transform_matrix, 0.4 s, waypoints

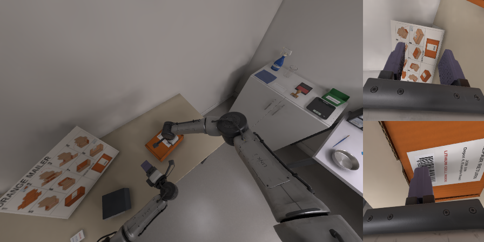R 518 15 93, 3 2 -100, 77 63 4, 0. L 364 151 172, 77 62 -17, -13 -11 -98, 56. Base. Head -9 60. Camera 226 -11 851, 49 -8 -87, -16 -99 0
right matrix: -0.633 0.773 0.028 0.518 0.774 0.633 0.022 0.015 -0.001 0.036 -0.999 0.093; gripper: 0.000
left matrix: 0.629 -0.134 0.766 0.364 -0.777 -0.109 0.620 0.151 0.000 -0.985 -0.173 0.172; gripper: 0.056
base: 0.000 0.000 0.000
head: -0.158 1.049

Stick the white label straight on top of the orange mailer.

right matrix: -0.634 0.773 0.026 0.513 0.774 0.633 0.023 0.011 0.002 0.034 -0.999 0.080
left matrix: 0.629 -0.134 0.766 0.365 -0.777 -0.108 0.620 0.152 0.000 -0.985 -0.172 0.172
